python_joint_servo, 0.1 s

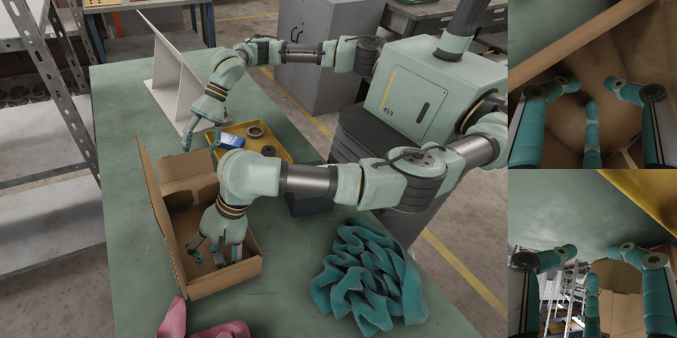R joints 80 48 -69 99 -135 78 117, 646 -225 927, 61 27 -75, -11 96 25, 43, tips 0 -31 146, 25 14 145, -25 14 145. L joints 95 6 -98 43 -118 87 9, 723 79 882, 32 -1 -95, 94 -7 32, 34, tips 0 26 147, 21 -14 146, -21 -13 146. Torso joints 251. Base. Camera 809 388 1460, -36 -61 -71, -87 49 3
right.servo_j([1.394, 0.845, -1.211, 1.733, -2.356, 1.364, 2.046])
right.gripper.move(0.043)
right.move_thumb(0.000, -0.031, 0.146)
right.move_index(0.025, 0.014, 0.145)
right.move_middle(-0.025, 0.014, 0.145)
left.servo_j([1.665, 0.108, -1.704, 0.756, -2.054, 1.526, 0.153])
left.gripper.move(0.034)
left.move_thumb(0.000, 0.026, 0.147)
left.move_index(0.021, -0.014, 0.146)
left.move_middle(-0.021, -0.013, 0.146)
torso.move(0.251)
base.move(0.000, 0.000, 0.000)

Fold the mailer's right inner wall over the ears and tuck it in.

right.servo_j([1.340, 0.819, -1.196, 1.729, -2.372, 1.306, 2.078])
right.gripper.move(0.051)
right.move_thumb(0.000, -0.034, 0.146)
right.move_index(0.030, 0.017, 0.146)
right.move_middle(-0.030, 0.017, 0.146)
left.servo_j([1.633, 0.100, -1.704, 0.749, -2.054, 1.506, 0.165])
left.gripper.move(0.069)
left.move_index(0.035, -0.029, 0.151)
left.move_middle(-0.047, -0.032, 0.151)
